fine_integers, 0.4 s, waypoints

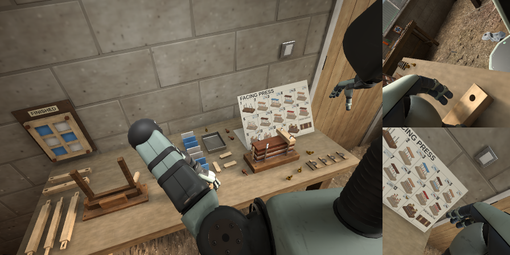R 563 -342 321, 1 0 -100, 100 0 1, 81, tips 13 -10 103, 18 89 104, 3 90 105, -11 90 102. L 415 225 40, 0 0 -100, 16 99 0, 41, tips 12 -12 104, 20 -66 105, 5 -66 105, -8 -34 55. Base. Camera -93 236 779, 79 4 -61, -4 -99 -12
56283,-34156,32148,22180,22175,51,8060,1254,-1034,10329,1775,8898,10428,331,8962,10528,-1054,8989,10218,41483,22513,3980,2472,31280,-68,4141,1228,-1196,10442,2014,-6590,10514,531,-6604,10502,-823,-3361,5518,0,0,0

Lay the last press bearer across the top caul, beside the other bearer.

56343,-34159,32121,22219,22224,-28,8060,1251,-1033,10330,1776,8897,10428,329,8961,10529,-1056,8988,10219,41565,22528,2174,2458,31261,-72,4107,1233,-1145,10444,2020,-6608,10516,517,-6568,10497,-822,-3361,5511,65,-23,-2
